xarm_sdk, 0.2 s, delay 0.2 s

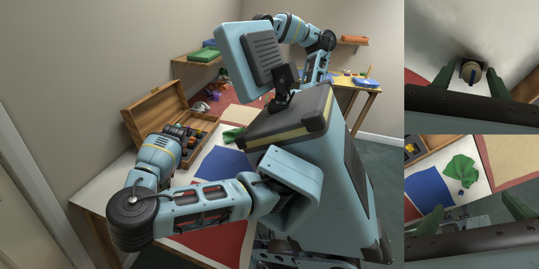R 347 -257 1111, 0 0 -100, 0 -100 0, 110. L 458 262 804, 16 13 -98, 60 -80 0, 60. Base. Camera 60 650 1374, 44 -71 -55, -84 -54 3
right.set_servo_cartesian([346.8, -257.3, 1110.7, 180.0, -0.1, 0.0])
right.set_gripper_position(850)
left.set_servo_cartesian([458.0, 261.5, 803.8, -179.8, -11.8, 36.7])
left.set_gripper_position(464)
base.move(0.0, 0.0, 0.0)

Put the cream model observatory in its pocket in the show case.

right.set_servo_cartesian([346.8, -257.4, 1110.6, 180.0, -0.1, 0.0])
left.set_servo_cartesian([458.0, 261.3, 803.9, -179.8, -11.8, 36.7])
left.set_gripper_position(286)
